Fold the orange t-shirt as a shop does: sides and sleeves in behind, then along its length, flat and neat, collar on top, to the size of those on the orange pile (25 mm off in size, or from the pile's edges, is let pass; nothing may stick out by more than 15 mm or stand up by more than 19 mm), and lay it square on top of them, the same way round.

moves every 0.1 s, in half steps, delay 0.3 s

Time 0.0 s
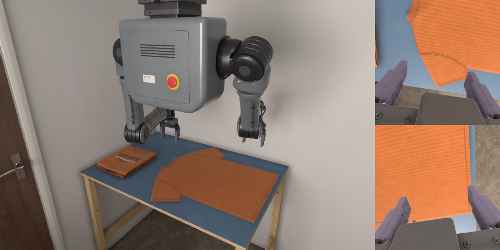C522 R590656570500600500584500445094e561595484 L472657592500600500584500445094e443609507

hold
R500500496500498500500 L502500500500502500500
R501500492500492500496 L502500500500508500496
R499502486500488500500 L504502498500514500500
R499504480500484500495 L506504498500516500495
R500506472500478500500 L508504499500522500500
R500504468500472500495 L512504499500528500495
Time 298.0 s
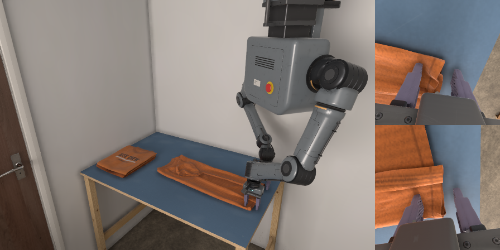C522 R580722518500600500584500445050e596622445 L607722560500600500584500445048e587605622

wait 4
L500502500
R500504500
L500502500
hold
hold
L500502500
R502502499
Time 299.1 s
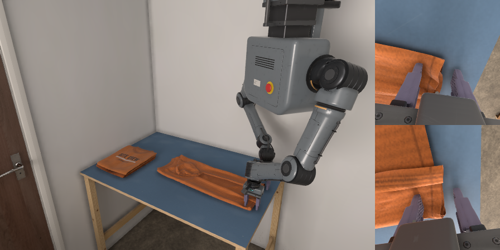C522 R580723518500600500584500445050e596622445 L607722560500600500584500445048e587606622

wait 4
R503502498 L503502498
R506504495 L505502496
R510504493 L510502493
R511502489 L513502490
R516504485 L517502487
R519504485 L519502485
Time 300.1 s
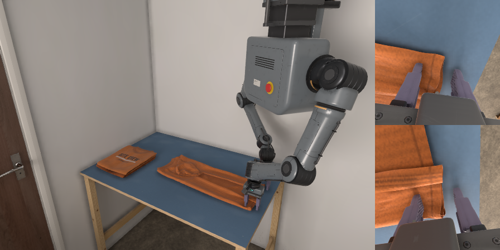C522 R581723518500600500584500446050e596622444 L607722560500600500584501445048e587606622

R521504484 L521502484
R521504484 L521502484
R521504484 L522502486
R519504483 L522502486
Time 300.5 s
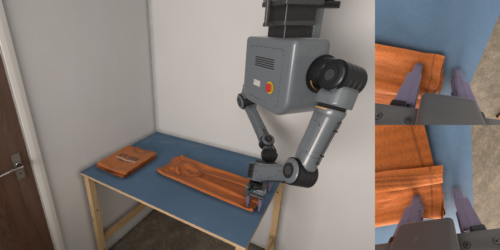C522 R584723516500600500584500446051e597622441 L610723557500600500584501445048e589608620

R522504483 L521502484
R522504483 L521502484
R519504483 L521504484
R519504483 L521504484
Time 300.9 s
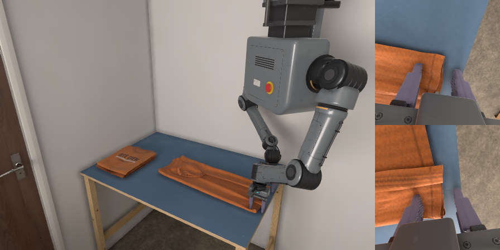C522 R587723513499600500584501445051e599622437 L614723555499600500584501445048e590610617

R519504483 L521502484
R522504483 L522502483
R522504483 L522502483
R521504484 L521502484
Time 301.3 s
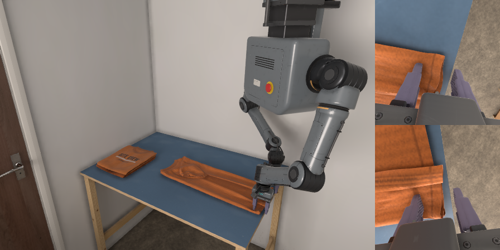C522 R591723510499600500584501445051e600622434 L617723552499600501584501445048e592611615

R519504483 L521502484
R519504483 L522502486
R516504485 L517504487
R514504489 L514502489
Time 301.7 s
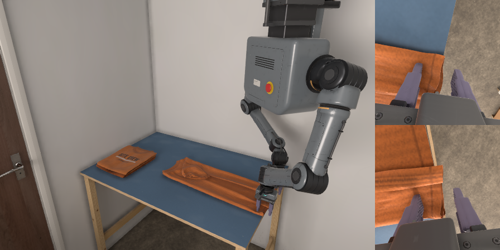C522 R595723507499600500584501446051e601622431 L621723549499600500584501445048e593613612

R513504490 L511502491
R508504491 L510502493
R505504494
hold
